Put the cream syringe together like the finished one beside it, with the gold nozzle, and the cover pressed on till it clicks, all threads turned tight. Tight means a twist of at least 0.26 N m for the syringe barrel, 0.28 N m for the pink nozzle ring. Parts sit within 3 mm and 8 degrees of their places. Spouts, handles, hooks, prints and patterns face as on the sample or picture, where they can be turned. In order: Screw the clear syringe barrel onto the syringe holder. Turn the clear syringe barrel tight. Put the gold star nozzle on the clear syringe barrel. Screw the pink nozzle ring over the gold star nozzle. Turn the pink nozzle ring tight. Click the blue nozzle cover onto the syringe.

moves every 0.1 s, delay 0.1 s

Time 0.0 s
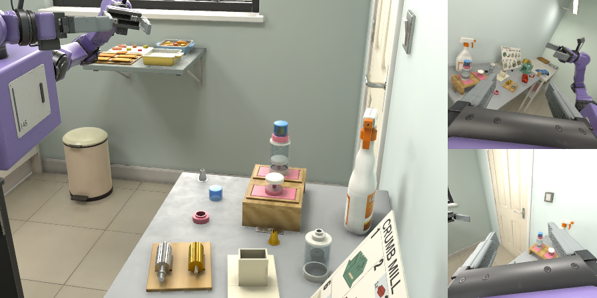C524 R435550520583507556556482419094e343598443 L436566601534507406409479465094e375607710

hold
B504500504
B516500513
B531501526
B545502538
R510503501 B554502546
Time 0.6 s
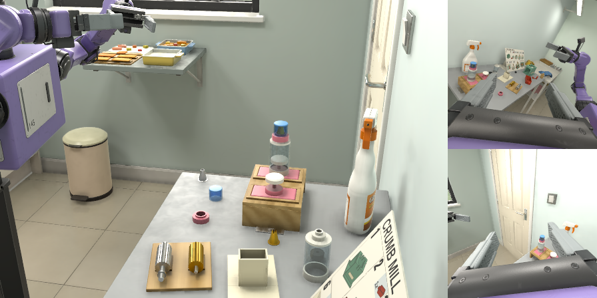C524 R444549524580507560560482422094e354598443 L442565605539507408411480460094e376607710

L505502502 B560503549
R501500502 B560503550
B555502546
B545502536
B533501527
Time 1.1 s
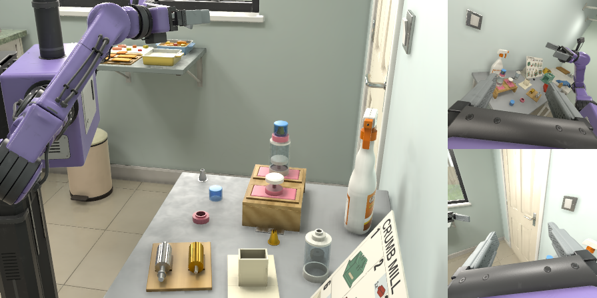C524 R485550542569507572572482433094e407598446 L468566622554507416419479446094e382607714

B518501515
R494498498 L495498498
hold
L496498498
hold
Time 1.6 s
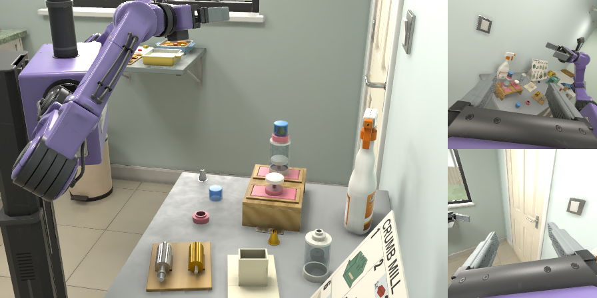C524 R491550547566507575575482436094e422598449 L471566626557507418421479443094e385607715

hold
hold
hold
hold
hold
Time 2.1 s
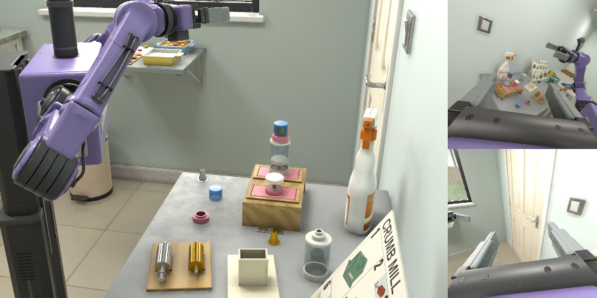C524 R492550547566507575575482436094e422598449 L472566626557507418421479443094e384607715

hold
R502500500
R503500496499501501500
R506500491497501501500
R513501481493503502500
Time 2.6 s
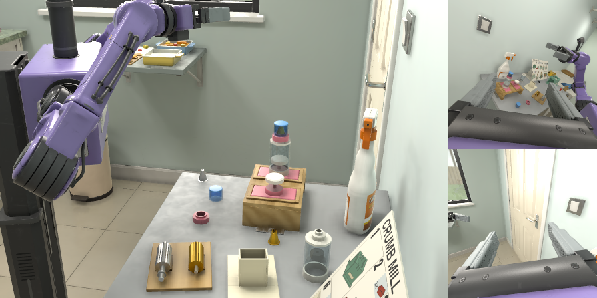C524 R492550546566508575575482436094e422598449 L472566626557507418421479443094e384607715

R521502472490504504496
R531503461486505506500
R537505451483506508500
R542507444481507509500
R544510440480507510496
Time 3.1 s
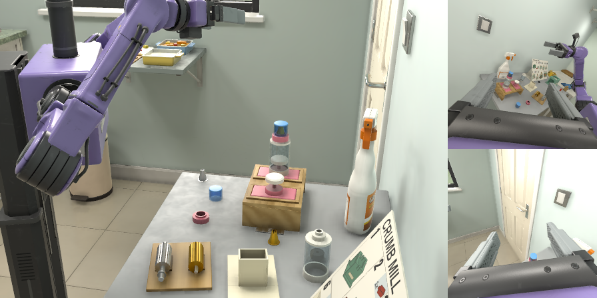C524 R502551533569524568572476435090e424596450 L472566626557507418421479443094e384607715

R545513438480507511500
R544516438480506512497
R544520439480506513500
R543524439480506513500
R541529440481506514500
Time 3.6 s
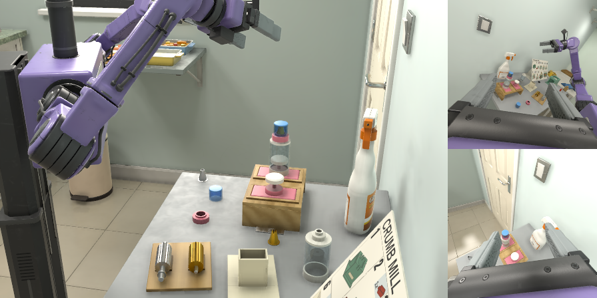C524 R520557509568551553572470437083e430589452 L472566626557507418421479443094e384607715

R540534442481505514496
R537540444482505515500
R535545447483505516500
R532551450484504516500
R529556454484504517496
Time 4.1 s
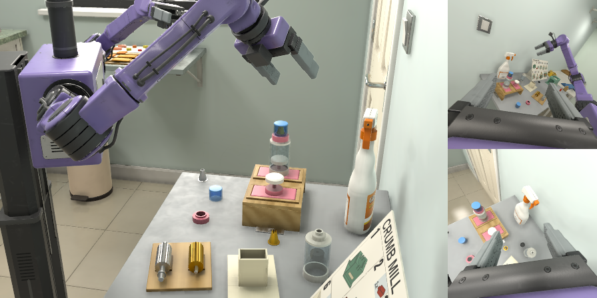C524 R535571487558574534574470440079e437582456 L472566626557507418421479442094e384607715

R525561458485503517500
R522564463485503518500
R518567468487503518500
R514570472488502519500
R510572477489502519500
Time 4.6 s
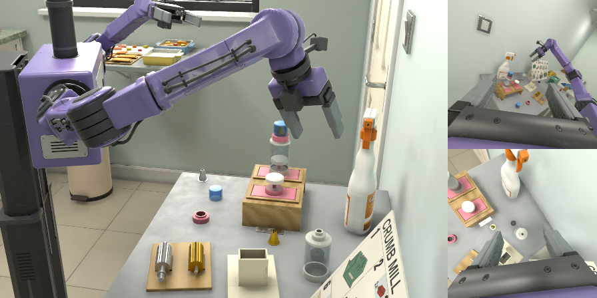C524 R544595472539591517578477442075e445579461 L472566626557507418421479442094e384607715

R507573480490502519500
R504572485491502519500e527510516
R502570489492501519500e529513518
R500563492493501517500
R499554495495501515500
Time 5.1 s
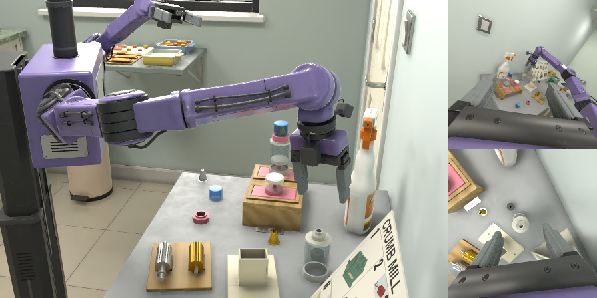C524 R547624465513599504582491443075e455582467 L472566626557507418421479442094e384607715

R498540497497501511500
R498527498498500508500
R499515499
R500507500499500502500
R500502500
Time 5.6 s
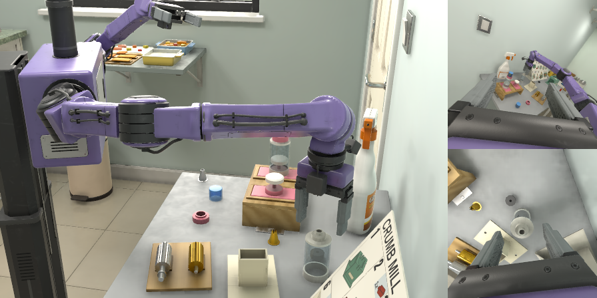C524 R546637464500600500582500443075e462585472 L472566626557507418421479443094e384607715

hold
hold
R499504500500500500497
R499509499
R498518499500500500495
R498526499
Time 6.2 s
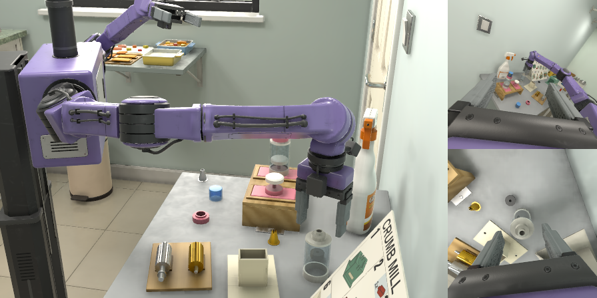C524 R546639464500600500582500443072e463586472 L472566626557507418421479443094e384607715

R498530499
R499530500
R500524500
R500516500
R500508500
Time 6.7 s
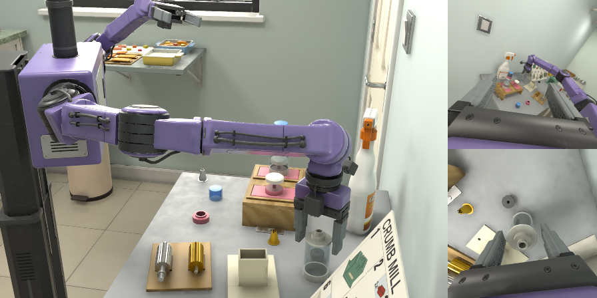C524 R546649464500600500582500443068e462590471 L472566626557507418421479443094e384607715

hold
hold
R500500500500500500480
hold
hold
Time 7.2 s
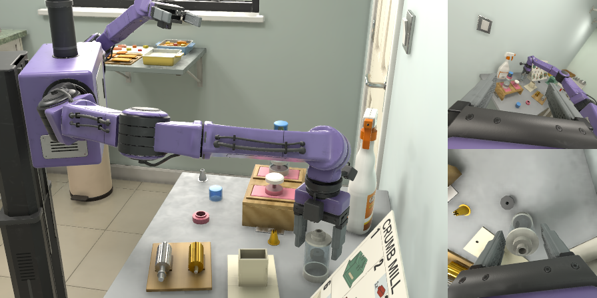C524 R546651464500600500582500442056e462591471 L472566626557507418421479443094e384607715

hold
hold
R500500500500500500497
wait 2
R499496500500497500500
R499490501500494500500
R499480503500489500500
R498469506500483500500
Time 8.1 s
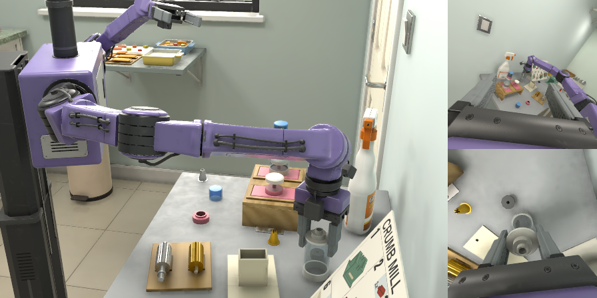C524 R545650464500600500584500445050e462590470 L472566626557507418421479443094e384607715

R497457511500476500500
R495449516500470500500
R493446523500466500500
R491446531500463501500
R489451539500462501500
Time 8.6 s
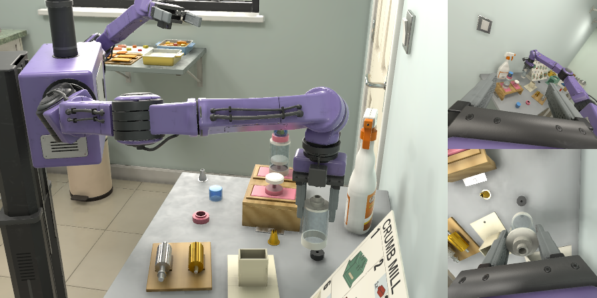C524 R544632469501600500598499478050e460584470 L472566626557507418421479443094e384607715

R486457546500462501500
R484465552500462500500
R483471557500462500500
R482479560500462501500
R481484562500462501500
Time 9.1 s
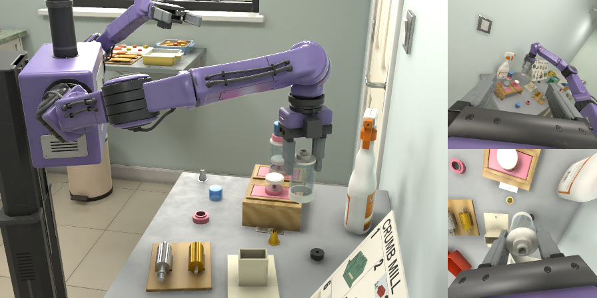C524 R538617488501600499595500530050e457575471 L472566626557507418421479443094e384607715

R481491563501463501500
R482495561501464500500e504496506
R484498555501468500500
R486500546500473500500
R490501534500480501500
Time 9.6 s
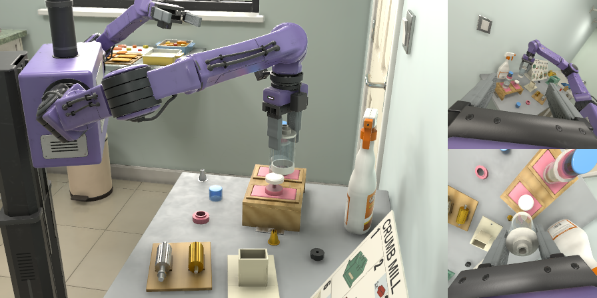C524 R532614512500600500570500571050e458572473 L472566626557507418421479443094e384607715

R493501524500486501500
R496501514
R498500507501496500500
hold
hold
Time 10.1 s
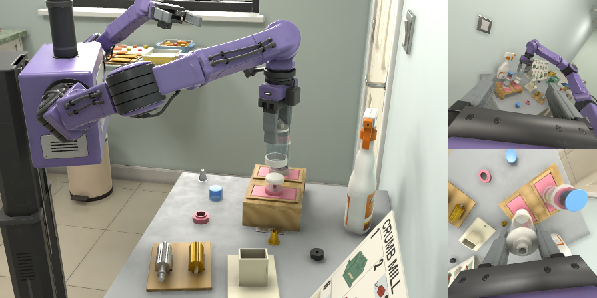C524 R529614520500600500558500582050e459571475 L472566626557507418421479443094e384607715

hold
hold
R500502500500498500500
R500504500500495500500
R499508499500489500500
R499511499499485500500
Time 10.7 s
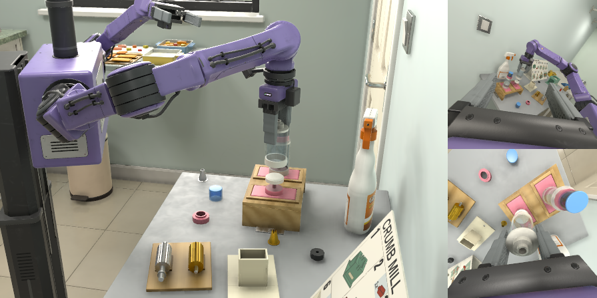C524 R529615520500600500555500584050e459571475 L472566626557507418421479443094e384607715

R499514499499482499500
R499516500500483499500
R499517500500487500500
R499517500500492500500
R500518500
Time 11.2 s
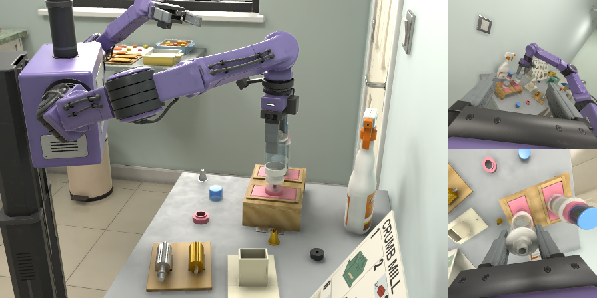C524 R529621520500600500536500593050e459573474 L472566626557507418421479443094e384607715

R500519500
R500520500
R500521500
R500519500
R499516500
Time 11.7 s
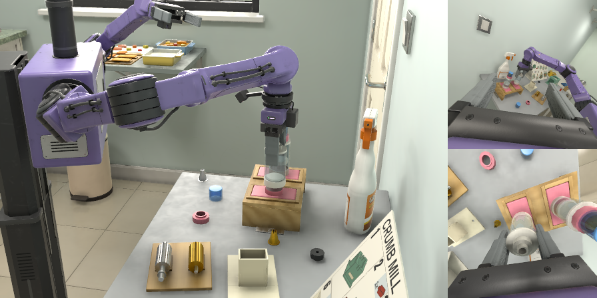C524 R529628520501600500534500594050e459576473 L472566626557507418421479443094e384607715

R499512500
hold
R500504500
hold
R500502500
hold
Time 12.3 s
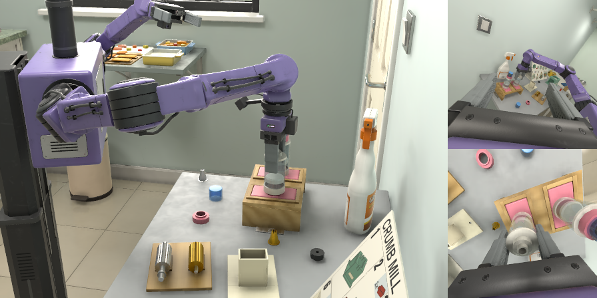C524 R529632520500600500534500594050e459578472 L472566626557507418421479443094e384607715

hold
R500501500500511500500
R500501500500524500500
R500501500500543500500
R500501500500558500500
R500501500500568500500
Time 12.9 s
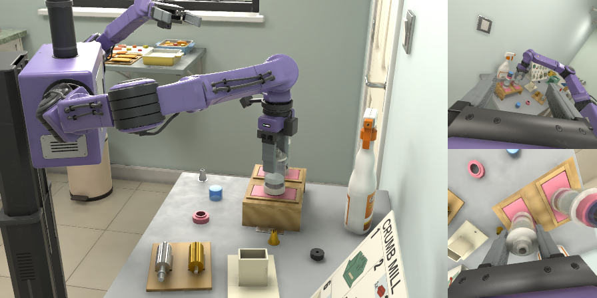C524 R529632520500600500559500581050e460578472 L472566626557507418421479443094e384607715

R500501500500573500500e502507499
R500501500500574500500
R500501500500574500500
R500501500500574500500
R500501500500574500500
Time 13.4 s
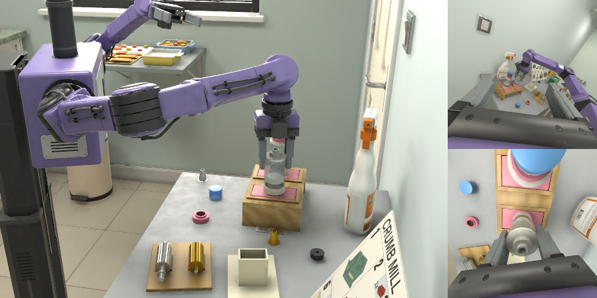C524 R529632520500600500600500496050e460580472 L472566626557507418421479443094e384607715

R500501500500575500500
R500501500500575500500
R500501500500575500500
R500501500500574500500e501509498
R500501500500574500500
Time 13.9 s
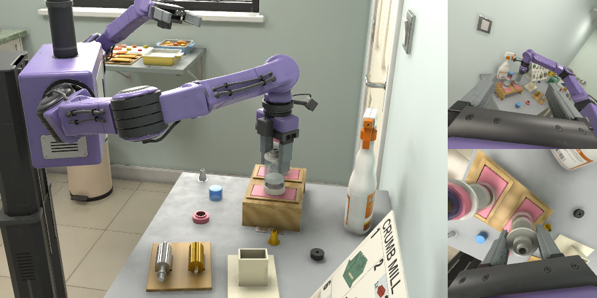C524 R529632520500600500550500413050e461581472 L472566626557507418421479443094e384607715

R500501500501574500500
R500501500501575500500
R500501500500575500500
R500501500500575500500
R500501500500574499500
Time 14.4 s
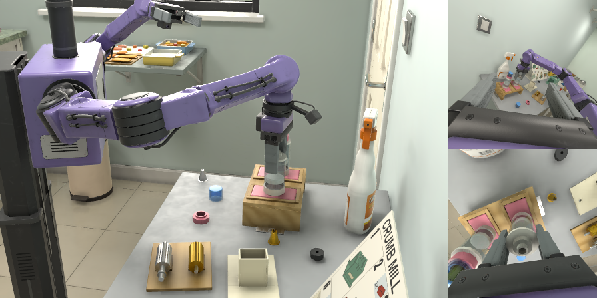C524 R529632520499600500453500412050e461584471 L472566626557507418421479443094e384607715

R500501500500574499500
R500501500500574499500
R500501500500575499500
R500501500500575499500e501511498
R500501500500575500500
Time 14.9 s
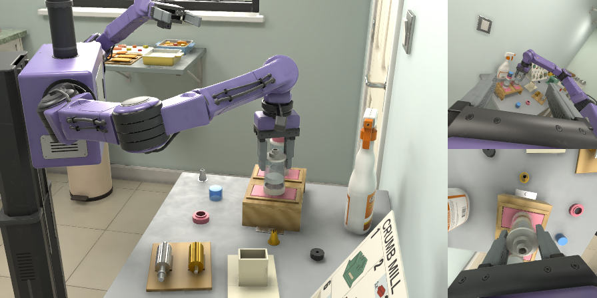C524 R529632519500600500400500494050e461586471 L472566626557507418421479443094e384607715

R500501500500574500500
R500501500501574500500
R500501500500572499500
R500501500500563499500
R500501500500551499500
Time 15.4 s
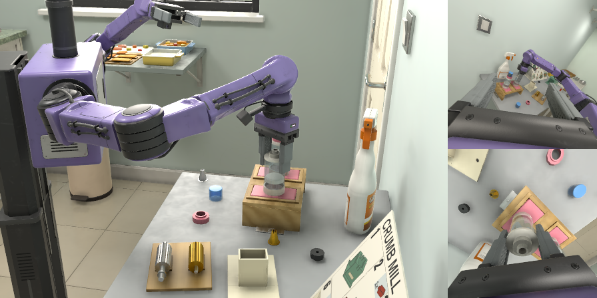C524 R529633520500600500441500580050e462590470 L472566626557507418421479443094e384607715

R500501500500533500500
hold
hold
hold
hold
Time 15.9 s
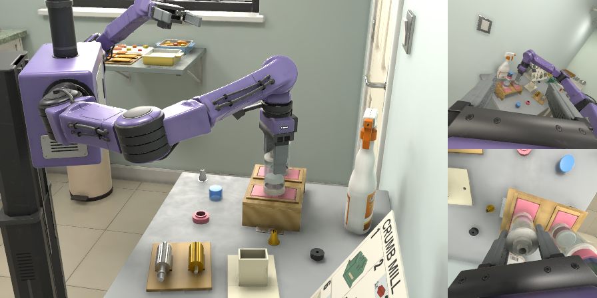C524 R529633520500600500474500597050e462591470 L472566626557507418421479443094e384607715

hold
R500500500500500500512
hold
hold
R500500500
R500500500499493499500
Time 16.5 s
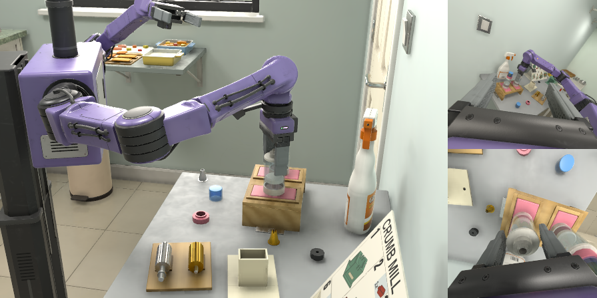C524 R529633520500600500474500597062e462591470 L472566626557507418421479443094e384607715

R500500500500483500500
R500500500500466500500
R501499500500449500500
R501499500500436500500
R500499500499429500500
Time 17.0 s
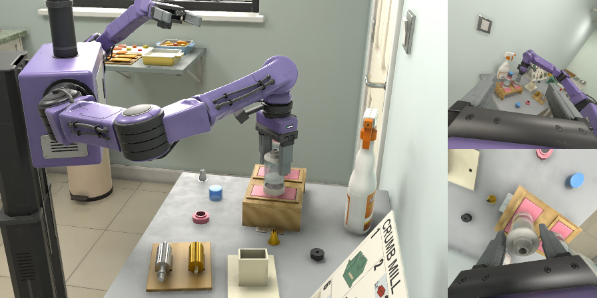C524 R529633520500600500440500580062e462590470 L472566626557507418421479443094e384607715

R500500500499426500500
R500500500500425500500
R500500500500424500500
R500499500500424500500e499496500
R500500500500424500500
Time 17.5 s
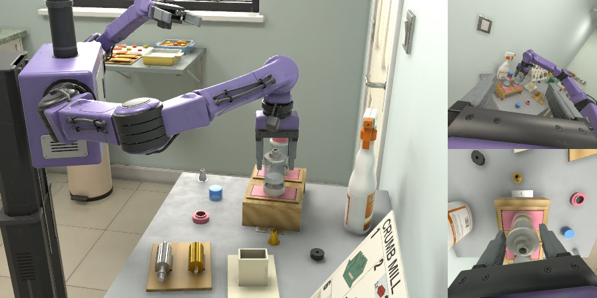C524 R529633520500600500400500492062e461587471 L472566626557507418421479443094e384607715

R500500500500425500500
R500500500500425500500
R500500500500425500500
R500500500500424500500
R500499500500424500500
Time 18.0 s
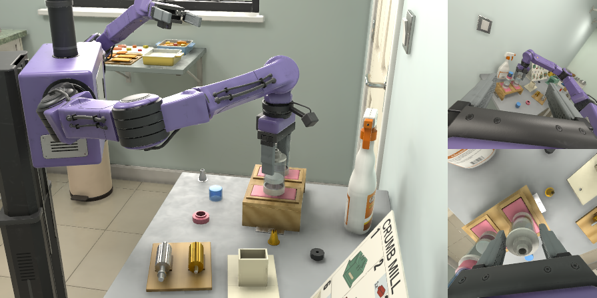C524 R529633520500600501455500411062e461585471 L472566626557507418421479443094e384607715

R500500500500425500500
R500500500500425500500
R500500500500425500500
R499500500500424500500e499498500
R500500500500424500500
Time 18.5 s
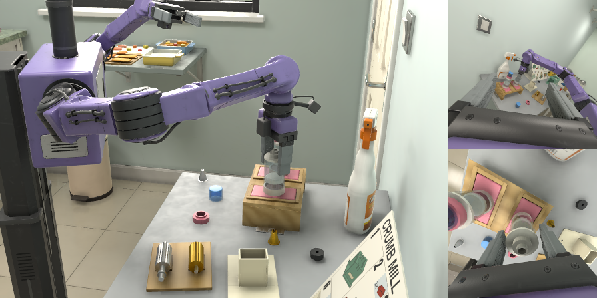C524 R529633520499600500553500415062e461582472 L472566626557507418421479443094e384607715

R500499500500424500500
R500499500500425500500
R500500500500425500500
R500500500500425500500
R500500500500424500500
